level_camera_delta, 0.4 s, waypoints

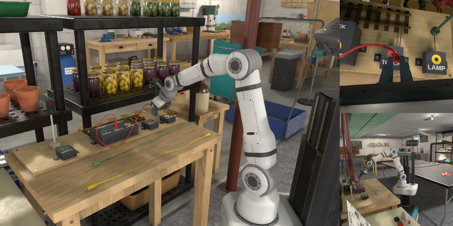R -65 489 1310, -41 79 46, 59 -15 79, 12. Base. Camera 592, 1 35 94, 100 -3 0

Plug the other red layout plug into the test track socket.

R488511507497516520488
